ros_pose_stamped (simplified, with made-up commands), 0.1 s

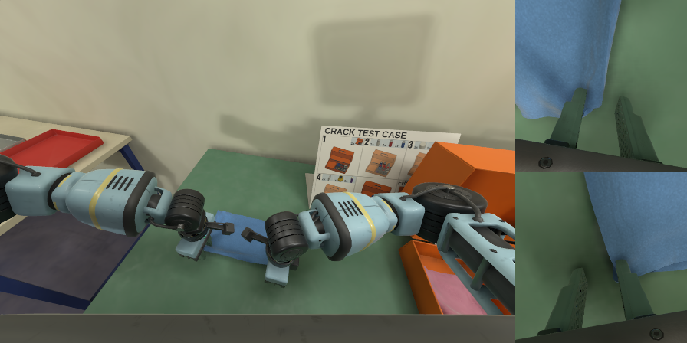R 302 -49 23, 1 2 -100, 97 -24 1, 30. L 356 158 23, 0 1 -100, -97 25 1, 30. Base. Head 0 44. Camera 148 0 550, 72 0 -70, 0 -100 0
right_pose: {position: {x: 0.3021, y: -0.0488, z: 0.0231}, orientation: {x: -0.786, y: -0.618, z: -0.011, w: 0.004}}
right_gripper: {position: 0.0303}
left_pose: {position: {x: 0.3557, y: 0.1579, z: 0.0234}, orientation: {x: -0.611, y: 0.792, z: 0.007, w: 0.004}}
left_gripper: {position: 0.0304}
base: {forward: 0.0000, left: 0.0000, turn_left: 0.000}
head: {pan: 0.001, tilt: 0.769}

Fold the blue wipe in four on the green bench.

right_pose: {position: {x: 0.3012, y: -0.0498, z: 0.0371}, orientation: {x: -0.786, y: -0.618, z: -0.008, w: 0.007}}
right_gripper: {position: 0.0393}
left_pose: {position: {x: 0.3557, y: 0.1589, z: 0.0374}, orientation: {x: -0.611, y: 0.792, z: 0.007, w: 0.004}}
left_gripper: {position: 0.0384}
head: {pan: 0.001, tilt: 0.770}
